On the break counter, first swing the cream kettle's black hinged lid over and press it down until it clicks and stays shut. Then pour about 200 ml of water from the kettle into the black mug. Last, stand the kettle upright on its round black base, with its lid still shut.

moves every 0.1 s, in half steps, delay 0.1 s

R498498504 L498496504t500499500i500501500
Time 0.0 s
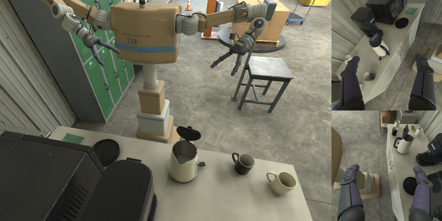C545 R427603451572564472467497406127t500426646i500574647e342540514 L567607424436562455462526589126t500575646i500426647e606571514

L494498500496502496500t500488500i500512500
L490500495491506489500i500512500
L481506487479512479500t500489500i500511500
L470510476468518466500t500493500i500511500
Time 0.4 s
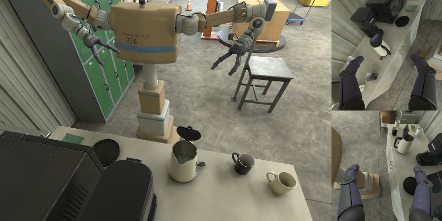C545 R427603451572564472467497406127t500426646i500574647e342540514 L566607423438563454466531589110t500564646i500437647e606571513

L460514467461524455500t500494500i500511500
L458516465457526451500t500495500i500511500
L456518463453528449500t500494500i500511500
L458518465453528451500t500493500i500511500
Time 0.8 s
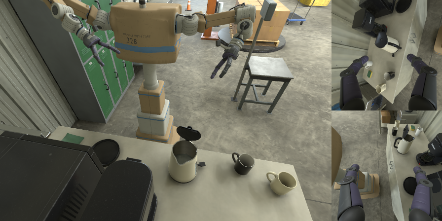C545 R427603451572564472467497406127t500426646i500574647e342540514 L557612415452567444500564577089t500555646i500450647e606572508

L456520463455528449500t500492500i500511500
L455522461458528445500t500492500i500511500
L451528457464526441500t500492500i500510500
L449534454468524440500t500492500i500505500
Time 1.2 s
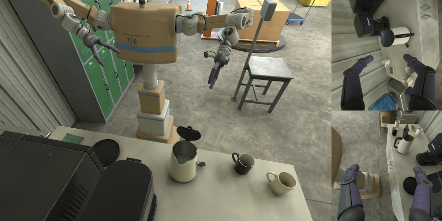C545 R427603451572564472467497406127t500426646i500574647e342540514 L550616407462565434535576554069t500547646i500462647e606574501

L445540450474524436500t500492500i500504500
L443544448481520433500t500490500
L444548446485518431500t500497499i500508498e416560346
L443550448487518431500t500489498i500520495e407530363
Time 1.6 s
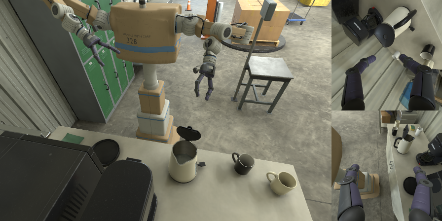C545 R427603451572564472467497406127t500426646i500574647e342540514 L539625396480566428574558534053t500536646i500466647e600586476

L449554452487522431500t500496499i500505499e415508392
L460560463488526437500t500499500i500494501e437500430
L476564472492528447500e460506463
L489562481497526458500e479520485
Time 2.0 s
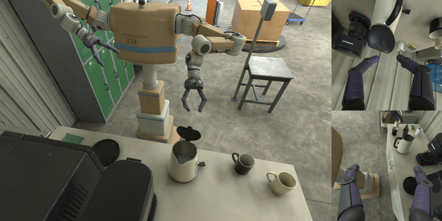C545 R426603451572564472467497406127t500426646i500574647e342540514 L530638386497565424597520514043t500532645i500472646e584590455

L499552490500522470500
L500536494499516480500
L502520498499508488500
L500506502500504496500
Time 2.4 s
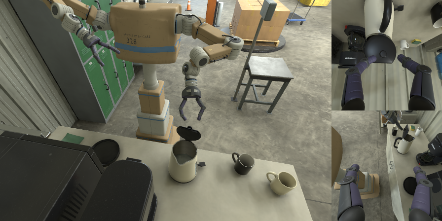C545 R427603451572564472467497406127t500426646i500574647e342540514 L529647383500564423600501500050t500534646i500467646e582593454

hold
L500496504
hold
hold
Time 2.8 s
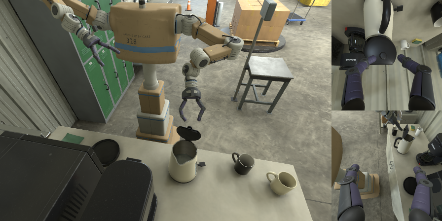C545 R426603451572564472467497406127t500426646i500574647e342540514 L529648383499564424600500499050t500534646i500467646e582594454

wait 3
L498494506
hold
L498494504
hold
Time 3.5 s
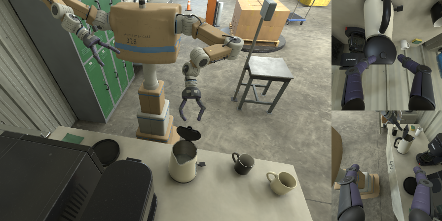C545 R427603451572564472467497406127t500426646i500574647e342540514 L529648384499564423600500499050t500534646i500467646e582594454

hold
L495500490
L488504473
L477508452
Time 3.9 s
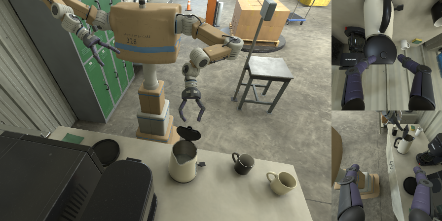C545 R427603451572564472467497406127t500426646i500574647e342540514 L529648382499564424600500499050t500534646i500467646e582594454

L472512438
L471512432
L472514434
L476524438
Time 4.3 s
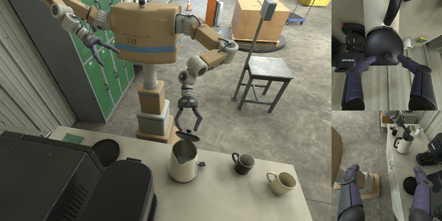C545 R426603451572564472467497406127t500426646i500574647e342540514 L523651368500565424600500499050t500534646i500467646e575596449

L480536444
L483546457498500500500
L486548469
L493542483
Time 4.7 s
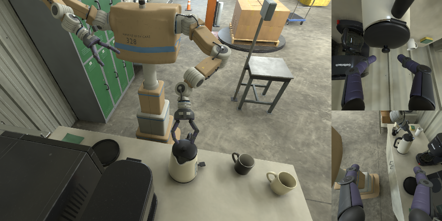C545 R426603451572564472467497406127t500426646i500574647e342540514 L519661356500565424600500500050t500534646i500467646e564601444

L496534494
L500526500
L500520502
L500514504
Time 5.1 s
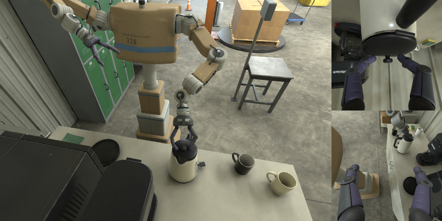C545 R426603451572564472467497406127t500426646i500574647e342540515 L518667355500564423600500500050t500534646i500467646e562604444

L502512504
L502512504
Lt500500501
Li500500501
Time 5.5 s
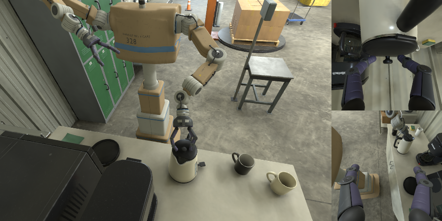C545 R426603451572563472467497406127t500426646i500574647e342540514 L518668355500563423600500500050t500534646i500467646e562605444

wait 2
L502508504
Li500499500
L502510504
L502512504
L502516504
L502518504t500499500i500498501
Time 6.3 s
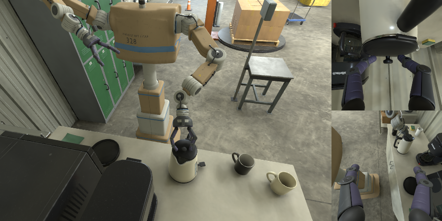C545 R426603451572563472467497406127t500426646i500574647e342540514 L518668355500563423600499500050t500534646i500468646e562605444

hold
hold
Li500497501
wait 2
L504510504t500511500i500483500
L504498506t500526500i500467499
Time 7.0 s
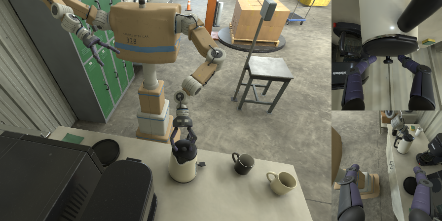C545 R426603451572563472467497406127t500426646i500574647e342540514 L518668355500563422600499500050t500534646i500468646e561605444

L503476508t500544497i500454496
L501450510500496500500t500537497i500451491
L493436516496486500500t500515499i500479497e489478489
L482438523492474497500t500502501i500500501
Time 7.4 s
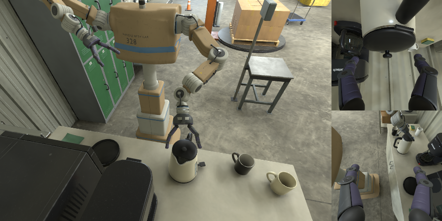C545 R427603450572564472467497406127t500426646i500574647e342540514 L518662356502564423600499501126t500577644i500417643e563603444

L476450524490468495500t500498501i500511505
L474464522488466493500t500499501
L474470522488466493500i500504502
L474470522488466493500
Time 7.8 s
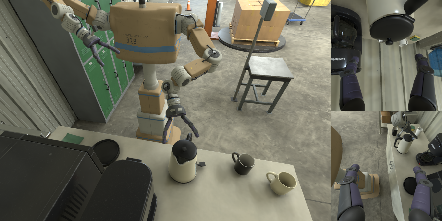C545 R426603451572563472467497406127t500426646i500574647e342540514 L514653360520558421597497523126t500575646i500424646e555604441

L474470524488464495500
L474470524488464495500
L476472524488464493500
L476472524486464493500
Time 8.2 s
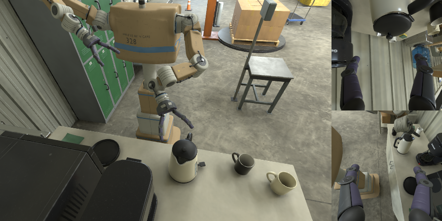C545 R426603451572564472467497406127t500426646i500574647e342540514 L510647364541551424589497546126t500575646i500426647e538611441

L476472524486466493500
L476470524488466493500
L478470525488468495500
L480474523488470495500
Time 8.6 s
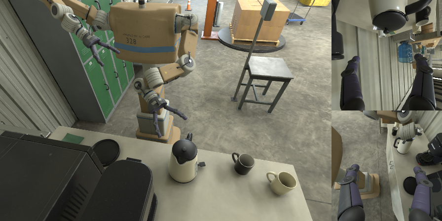C545 R426603451572563472467497406127t500426646i500574647e342540514 L505642368561543433575498566126t500575646i500426647e523611442

L487480515492478495500
L493484512494486498500
hold
hold
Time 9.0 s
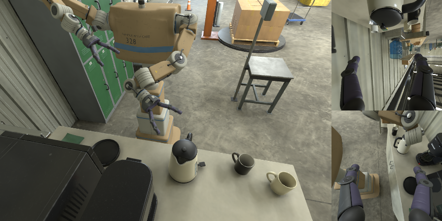C545 R426603451572563472467497406127t500426646i500574647e342540514 L502638371571537440565500576126t500575646i500426647e512607443

L506498504500500500500
L504498504
hold
hold
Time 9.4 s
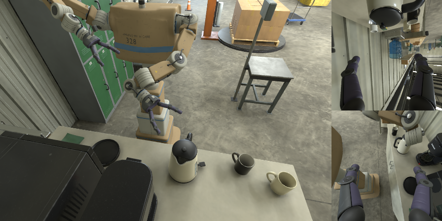C545 R426603451572563472467497406127t500426646i500574647e342540514 L502638371571537440565500576126t500575646i500426647e512607443

R504504502e494520494 L504504504e496500500
R504514502e485544489 L504514504e500514500
R504526502e481564489 L504526502e504530498
R502536502e483574489 L504536502e506542498
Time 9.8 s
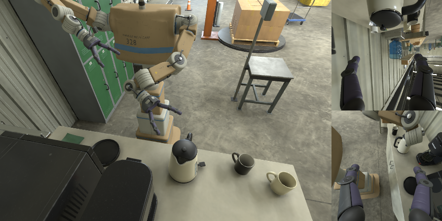C545 R426605451572563472467497406127t500426646i500574647e340544514 L502640371571537440564500576126t500575646i500426647e512608443

R504546502e485580487 L504548504e504548498
R504554502e485582483 L506554504e502548500
R504552502e489576485 L506552504e502546500
R504542502e493564489 L504542502e500542500
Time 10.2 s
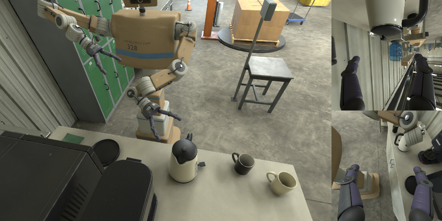C545 R426617451572563472467497406127t500426646i500574647e336563511 L502652371571537440565500576126t500575646i500426647e514620443

R504540502e495562492 L504540504e500542500
R504538502e497560492 L504538504e500542498
R502538502e497558492 L504538504e500542498
R504542502e497562492 L504542502e498542500
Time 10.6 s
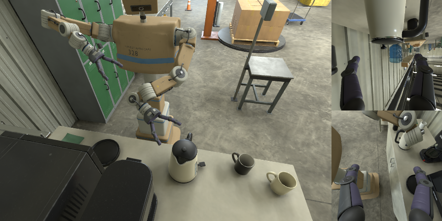C545 R426624451572563472467497406127t500426646i500574647e335573510 L502660371571537440565500576126t500575646i500426647e514628443

R504542502e497562492 L504542502e498542500
R504542502e497564492 L504542504e498544500
R504542502e497564492 L504544504e500546500
R502546502e497566490 L504546502e500546500
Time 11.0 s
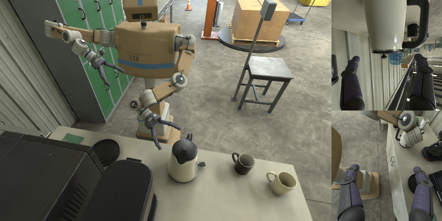C545 R426634451572563472467497406127t500426646i500574647e334585509 L502669371571537440565500576126t500575646i500426647e515637443

R502546502e497566490 L504546502e500544498
R504540502e497562490 L504540502e500542498
R504538502e499562490 L504538504e500542498
R504538504e499564490 L504538504e498542498
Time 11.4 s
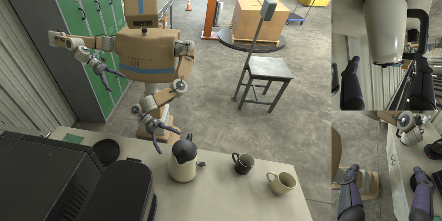C545 R426643451572563472467497406127t500426646i500574647e333598508 L502679371571537440565500576126t500575646i500426647e516647442

R504534502e499564488 L502534504e500542498
R504526502e499558488 L502526502e500536496
R504512502e501540488 Le500518498
Re501522490 L504502502
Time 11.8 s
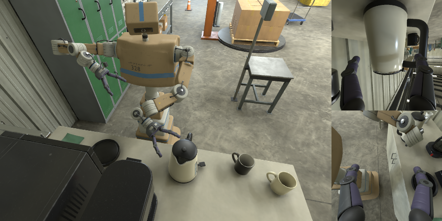C545 R426650451572563472467497406127t500426646i500574647e333611506 L502685371571537440565500576126t500575646i500426647e517656442

hold
hold
hold
Lt500506497i500494497
hold
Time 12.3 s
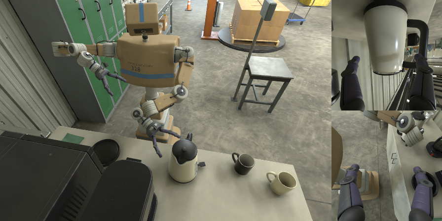C545 R426650451572563472467497406127t500426646i500574647e333614505 L502685371571537440565500576126t500575646i500426647e517657442

hold
hold
R502498502
Li500499500
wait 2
